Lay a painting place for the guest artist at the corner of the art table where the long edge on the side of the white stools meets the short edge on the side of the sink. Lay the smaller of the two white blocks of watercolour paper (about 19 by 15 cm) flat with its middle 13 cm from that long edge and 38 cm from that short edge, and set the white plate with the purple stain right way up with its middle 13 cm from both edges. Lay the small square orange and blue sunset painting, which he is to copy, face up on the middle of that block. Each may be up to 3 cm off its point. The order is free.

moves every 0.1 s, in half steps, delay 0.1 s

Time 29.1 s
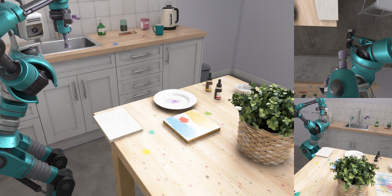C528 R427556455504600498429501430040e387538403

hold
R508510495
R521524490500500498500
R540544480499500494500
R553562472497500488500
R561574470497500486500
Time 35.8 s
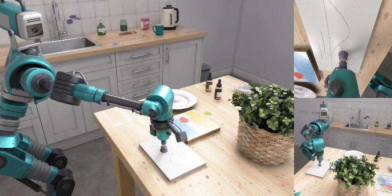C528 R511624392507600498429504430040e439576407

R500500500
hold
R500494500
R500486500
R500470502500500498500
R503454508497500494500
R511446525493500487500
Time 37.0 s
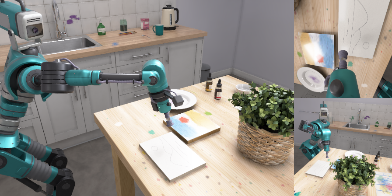C528 R516609405529595489431513429040e433566406

R533502585500498478500
R532508581505498487500
R527514566505498493500
R516518543504500498500
R508514523
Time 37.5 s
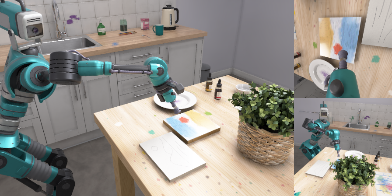C528 R525610428545589490435525428040e438562412

hold
hold
hold
R500500500
R500506500503500508460
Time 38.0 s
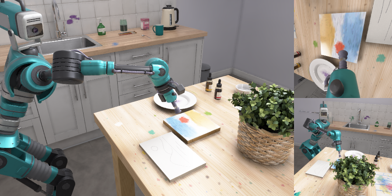C528 R526612430545589491434525429040e439562414

R500518500504500520500
R500530500505500530500
R502532502505500534500
R500532502507500531500
R500530502507500527500
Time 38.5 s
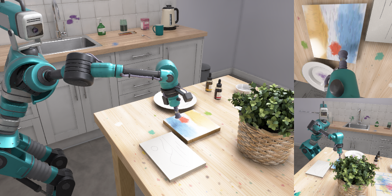C528 R526618430523597495430513430000e446566421

R500526500504500520500
R500522500
R500514500500500502500
hold
R500508500
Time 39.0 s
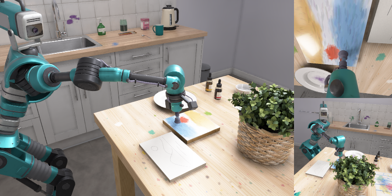C528 R526623430511599498429507430000e451572427

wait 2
R500494498
R498480498500500500500
R495460490500500502500
R488448477500500504500
R475450452501500506500
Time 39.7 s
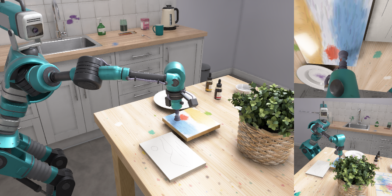C528 R526618429510600498429506430000e451571427

R463460431501500508500
R456474420501500508500
R453488416501500506500
R451498415
R453504416
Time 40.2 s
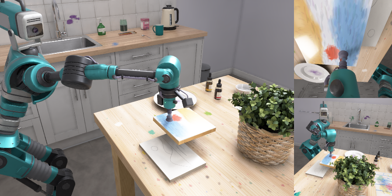C528 R516609411504600500429502430000e444567417

R458512426
R463518437
R476522458e479524470
R488524479
R497516492
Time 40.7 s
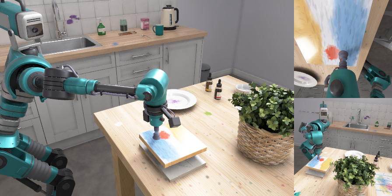C528 R505613393503600500429502430000e434571404

R500504498
hold
hold
R500508500
R500518500
R500518500
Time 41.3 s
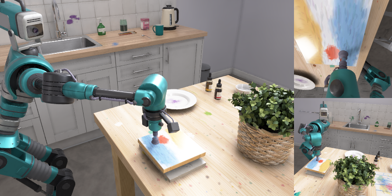C528 R504616392503600499429502430000e434573403

R500514500
R500512500
R500512500
hold
hold
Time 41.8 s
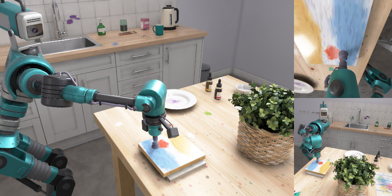C528 R504620392504600499429502430000e433575402

R500502500500500502530
hold
hold
hold
hold
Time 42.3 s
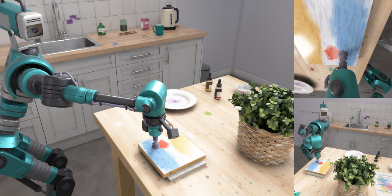C528 R504620392503600500429502430040e434575402

R500498500
R500496500
R500488500
R500476504
R506462521498500496500
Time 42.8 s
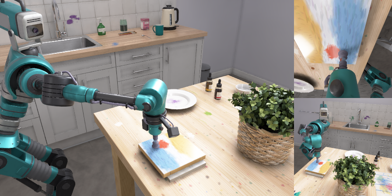C528 R504618392503600500429502430040e434574403

R512454543497502492500
R519458568495500488500
R523470586494500484500
R526480596494500481500
R528488598496500478500
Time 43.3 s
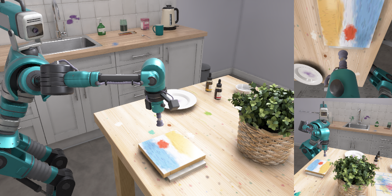C528 R508609406511599495429505430040e433567405

R526494600500500478500
R526496600502498478500
R528498600504498478500
R528500600506498477500
R528502600508498479500
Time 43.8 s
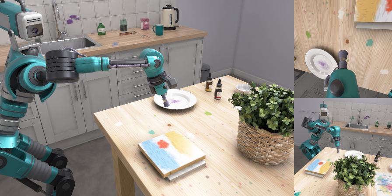C528 R516607434532595494432519430040e436560412

R526504598508498483500
R526506598509498489500
R528510598509498493500e536500555
R528514594510498495500
R523520584508498497500
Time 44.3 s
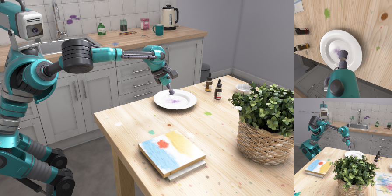C528 R524608461544590501436532430040e444557425

R516524559506498499500
R509524533
R503516514
hold
hold
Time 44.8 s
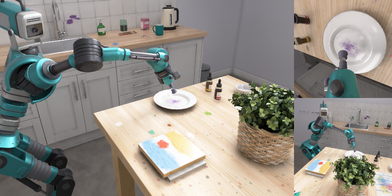C528 R528614476545589505437536431040e450559435

hold
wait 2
R502512498497500514460
R502524498497500530500
R502532498496500537500
R500532498495500535500
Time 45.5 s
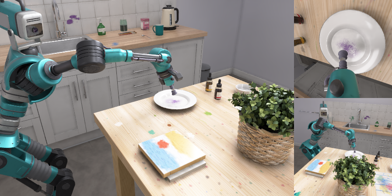C528 R528616475535594504433528431040e452562438

R500530500495500533500
R500528500497500528500
R498526502498500516500
R498520500
R500510498
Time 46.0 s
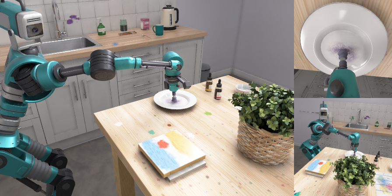C528 R528624475508600501429507430000e458573450

hold
hold
R500490498500500500500
R498474496
R485452489500500500500
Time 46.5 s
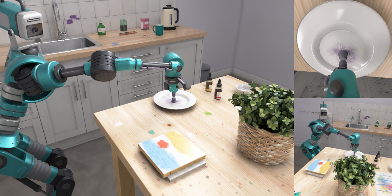C528 R528625475507600501429506430000e458574450

R467440475
R445444457500500502500
R426460443498502504500
R415478436498500504500e447470395
R411490435500500504500
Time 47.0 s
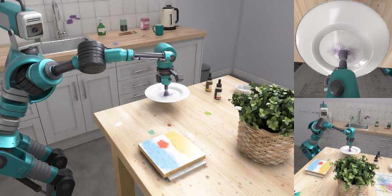C528 R516612466506600501428505430000e450560435

R413498433
R413502435
R417510440
R428518447
R452524463
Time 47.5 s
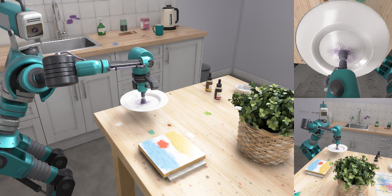C528 R492612449505600501428505430000e434564407

R474526481
R487516493
R496504498
hold
hold
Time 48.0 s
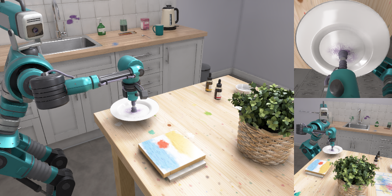C528 R485618444505600501428504430000e429573399

R500512500
R500524500
R500528500
R500524500
R500516500
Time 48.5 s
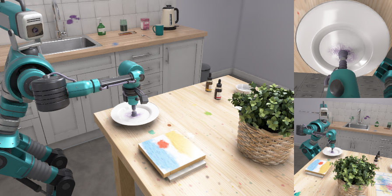C528 R485622443504600501428504430000e429575399

R500512500
hold
hold
hold
R500500500500500500530
hold
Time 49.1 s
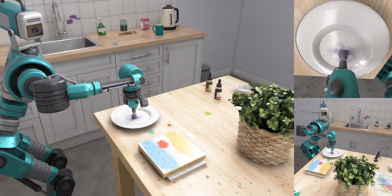C528 R485625443504600501428504430000e429576399

hold
hold
hold
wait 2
R500498500
R500492500
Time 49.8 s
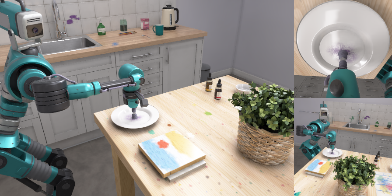C528 R485625443504600501428504430040e429576399

R500484500
R498470500500500498500
R494450501499500494500
R482432502497500488500e485506487
R466420505496500482500e478512482
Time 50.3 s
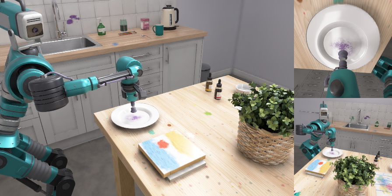C528 R484616444508600500428506430040e428574398

R452418507496500476500e466490481
R443420508495500474500e452462481
R437424508495500474500
R437434508496500478500
R446446507496500484500
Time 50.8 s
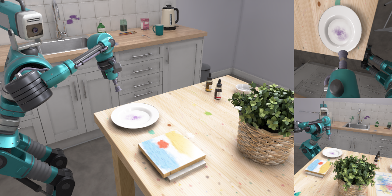C528 R469594446531595496431519430040e417570393

R462460506499500490500
R478476504
R492490501500500500500
hold
hold
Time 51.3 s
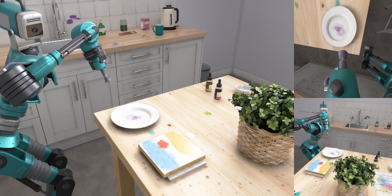C528 R462587447537593495433523430040e411565392

hold
hold
hold
hold
hold
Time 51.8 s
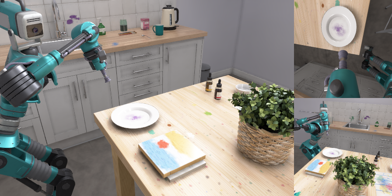C528 R462587447537593495433523430040e411565392

hold
hold
hold
hold
hold
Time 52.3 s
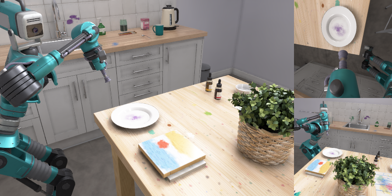C528 R462587447537593495433523430040e411565392

done
